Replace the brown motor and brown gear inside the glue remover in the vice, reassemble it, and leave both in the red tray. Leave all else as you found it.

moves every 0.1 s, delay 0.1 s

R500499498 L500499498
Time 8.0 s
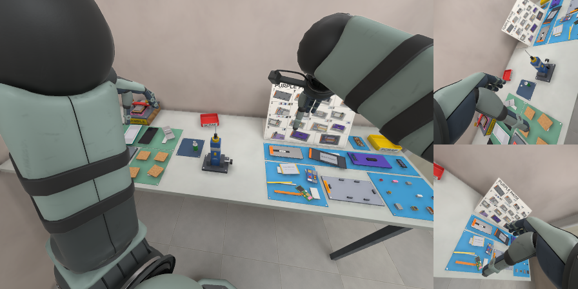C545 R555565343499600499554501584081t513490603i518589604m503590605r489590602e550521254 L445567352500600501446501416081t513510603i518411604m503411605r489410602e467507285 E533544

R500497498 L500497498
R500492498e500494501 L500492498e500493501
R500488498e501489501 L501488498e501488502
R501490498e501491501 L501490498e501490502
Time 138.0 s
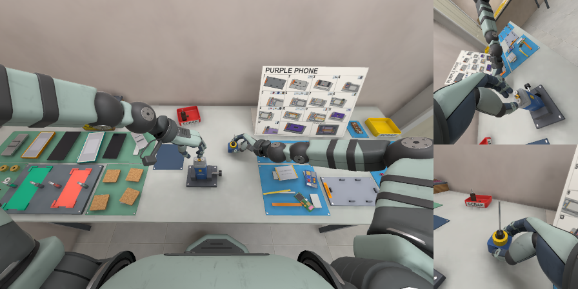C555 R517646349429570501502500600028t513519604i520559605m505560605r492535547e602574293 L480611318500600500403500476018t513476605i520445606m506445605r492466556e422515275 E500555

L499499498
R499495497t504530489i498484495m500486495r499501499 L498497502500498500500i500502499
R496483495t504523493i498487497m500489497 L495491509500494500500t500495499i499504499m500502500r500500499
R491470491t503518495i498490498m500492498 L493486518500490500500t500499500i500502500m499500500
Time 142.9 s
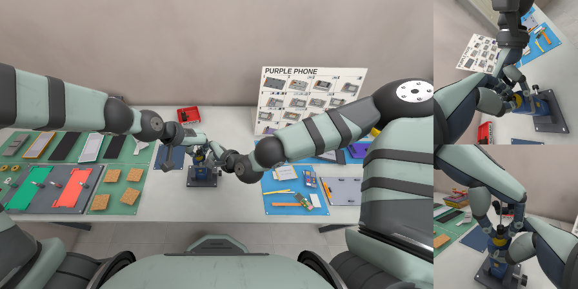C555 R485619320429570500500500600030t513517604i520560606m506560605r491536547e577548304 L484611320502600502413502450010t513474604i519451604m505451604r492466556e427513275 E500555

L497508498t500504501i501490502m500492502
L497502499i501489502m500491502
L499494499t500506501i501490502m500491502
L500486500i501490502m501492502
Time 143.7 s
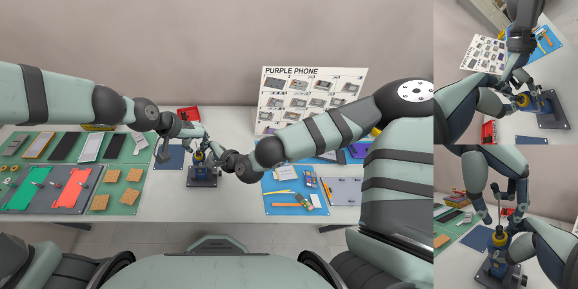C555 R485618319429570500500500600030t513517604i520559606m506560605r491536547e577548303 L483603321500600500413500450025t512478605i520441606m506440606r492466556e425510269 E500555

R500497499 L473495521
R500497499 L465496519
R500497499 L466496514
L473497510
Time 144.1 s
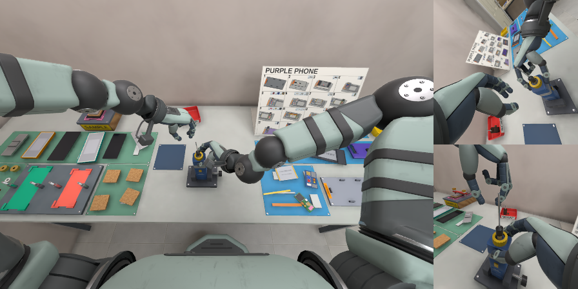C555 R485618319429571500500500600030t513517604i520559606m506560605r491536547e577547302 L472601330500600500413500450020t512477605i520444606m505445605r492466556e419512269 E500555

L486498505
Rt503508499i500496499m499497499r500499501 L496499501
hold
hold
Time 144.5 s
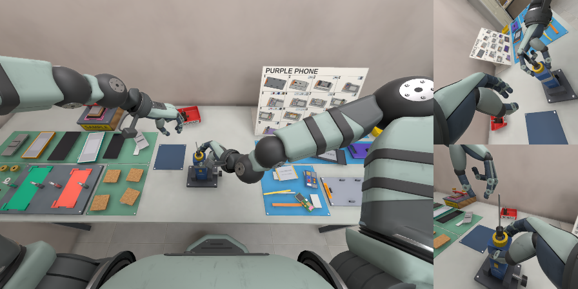C555 R486618319429571500500500600030t512517604i520559606m505560605r491536547e577547302 L464600333500600500413500450020t512477605i520444606m505445605r492466556e416513268 E500555

hold
hold
L502500498
hold
hold
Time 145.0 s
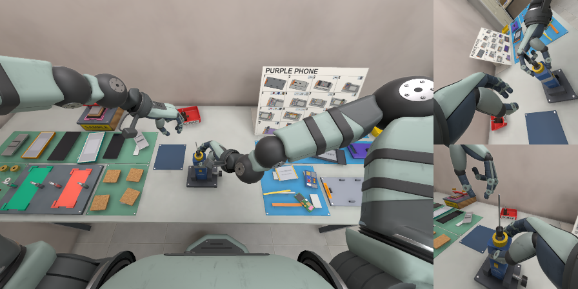C555 R485618319429570500500500600030t512517604i520559605m505560605r491535548e577547302 L464600333500600500413500450020t512477605i520444606m505445605r492466556e416513268 E500555

hold
Rt502505500i500498500m500499500
Rt500501500i500501500m500500501
Rt500499500m500501500
Ri500501500
Rt500499500i500501500m500501499
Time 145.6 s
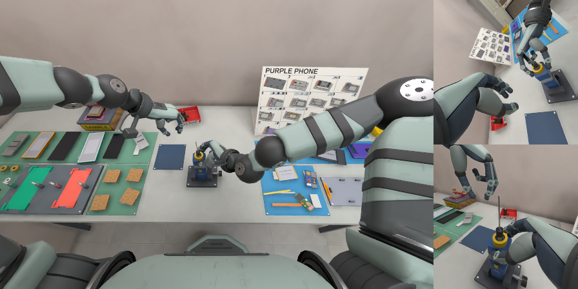C555 R485617319429570500500500600033t512515605i520560606m505561606r491535548e577547302 L464600333500600500413500450020t512477605i520444606m505445605r492466556e416513268 E500555

Rt500499500i500502500m500502500
Rt501495500i500505500m500505500
Rt501492500i500509500m500509500r500499503
Rt501494500r501499505
Rt500497500m501505500r501498505
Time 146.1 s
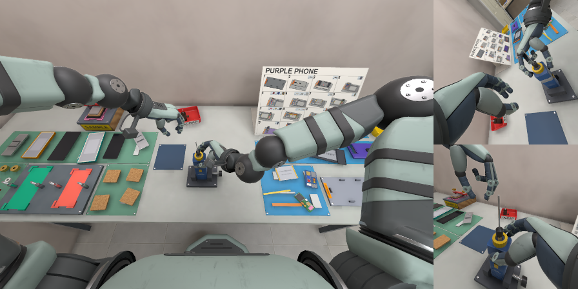C555 R485618319429570500500500600045t513510605i520567606m505567605r491535549e577547302 L464600333500600500413500450020t512477605i520444606m505445605r492466556e416513268 E500555

Rr500499504
Rr500500503
R504497498
R512491498
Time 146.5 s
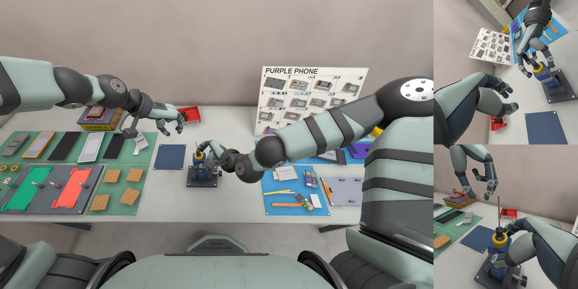C555 R486617319429570500500500600049t513508605i520570606m505570605r492534555e577547302 L464600333500600500413500450020t512477605i520444606m505445605r492466556e416513268 E500555

R518487499
R521486500
R525486503e537504480
R530484508
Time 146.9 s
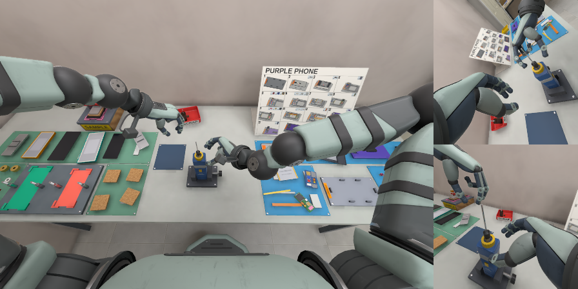C555 R494612320429571500500500600049t513508605i520570606m506570605r492534555e586544297 L464600333500600500413500450020t512477605i520444606m505445605r492466556e416513268 E500555

R531485509
R527488508500499500500
R517492505 L500499499
R507496502500500500500
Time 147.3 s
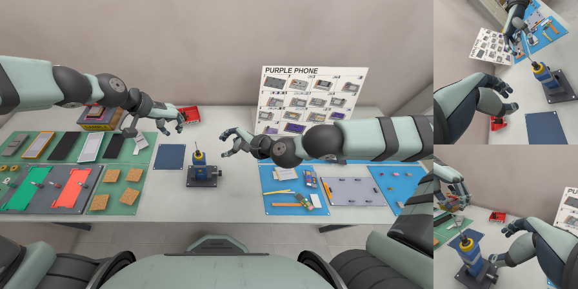C555 R506606324429570500499500600049t513508605i520570606m506570605r492534555e602547286 L464600333500600500413500450020t512477605i520444606m505445605r492466556e416513268 E500555

hold
hold
hold
hold
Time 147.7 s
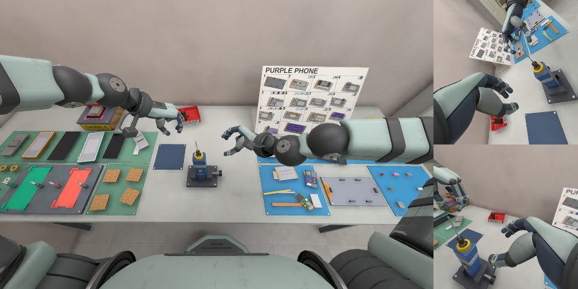C555 R507606324429570500500500600049t513508605i520570606m506570605r492534555e604547284 L464600333500600500413500450020t512477605i520444606m505445605r492466556e416513268 E500555

hold
hold
hold
hold
hold
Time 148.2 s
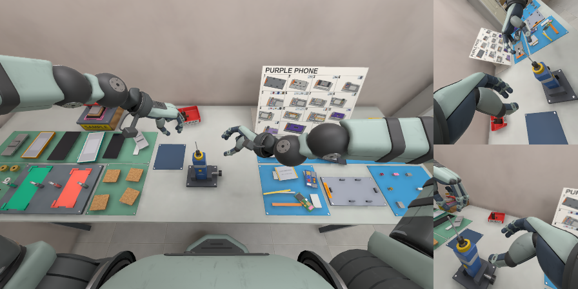C555 R507606324429570500500500600049t513508605i520570606m506570605r492534555e604547284 L464600333500600500413500450020t512477605i520444606m505445605r492466556e416513268 E500555

hold
hold
hold
hold
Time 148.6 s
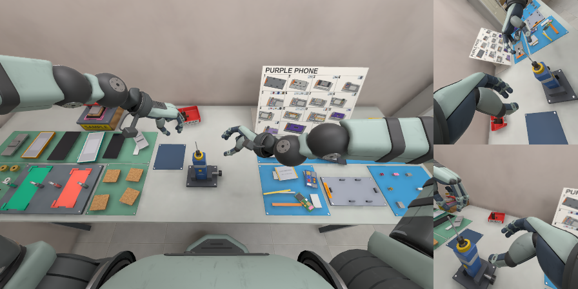C555 R507606324429570500500500600049t513508605i520570606m506570605r492534555e604547284 L464600333500600500413500450020t512477605i520444606m505445605r492466556e416513268 E500555

done
